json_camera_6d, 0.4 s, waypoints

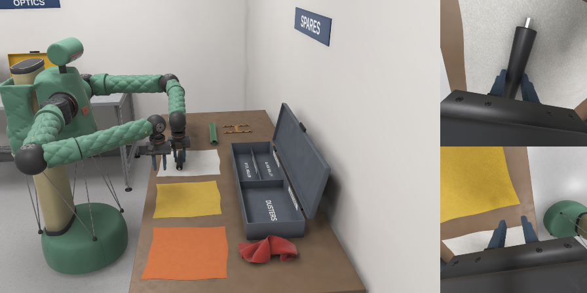R -273 95 1741, 2 91 42, -100 4 -5, 32. L -203 66 1942, 2 91 42, 100 -4 4, 31. Base. Camera 1686, -2 -91 -42
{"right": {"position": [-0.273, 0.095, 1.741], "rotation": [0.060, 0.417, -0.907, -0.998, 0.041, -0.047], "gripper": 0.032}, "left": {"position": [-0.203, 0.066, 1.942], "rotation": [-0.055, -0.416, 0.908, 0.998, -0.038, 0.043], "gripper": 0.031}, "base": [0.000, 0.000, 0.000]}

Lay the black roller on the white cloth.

{"right": {"position": [-0.272, 0.095, 1.740], "rotation": [0.062, 0.428, -0.902, -0.998, 0.041, -0.049], "gripper": 0.032}, "left": {"position": [-0.202, 0.065, 1.941], "rotation": [-0.055, -0.417, 0.907, 0.998, -0.038, 0.043], "gripper": 0.046}, "base": [0.000, 0.000, 0.000]}
